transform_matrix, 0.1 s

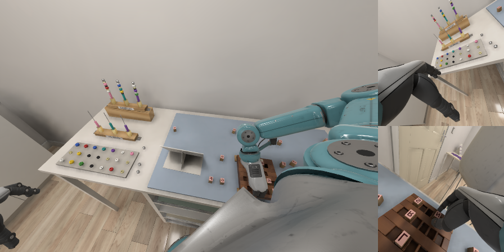R 125 -352 47, -17 -22 -96, -77 64 -1, 12, tips 15 27 124, 15 65 126, 7 44 66. L 428 256 160, 0 0 -100, -98 20 0, 96, tips 15 12 123, 21 -106 124, 4 -106 125. Base. Head -35 45. Camera 126 -47 552, 58 -41 -71, -57 -82 0
right matrix: -0.620 -0.766 -0.169 0.125 -0.735 0.643 -0.215 -0.352 0.273 -0.009 -0.962 0.047; gripper: 0.012; thumb: 0.015 0.027 0.124; index: 0.015 0.065 0.126; middle: 0.007 0.044 0.066
left matrix: -0.201 -0.980 -0.002 0.428 -0.980 0.201 0.004 0.256 -0.003 0.003 -1.000 0.160; gripper: 0.096; thumb: 0.015 0.012 0.123; index: 0.021 -0.106 0.124; middle: 0.004 -0.106 0.125
base: 0.000 0.000 0.000
head: -0.611 0.785

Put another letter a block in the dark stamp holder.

right matrix: -0.620 -0.766 -0.169 0.126 -0.735 0.643 -0.215 -0.352 0.273 -0.009 -0.962 0.055; thumb: 0.015 0.028 0.124; middle: 0.006 0.043 0.072
head: -0.609 0.785
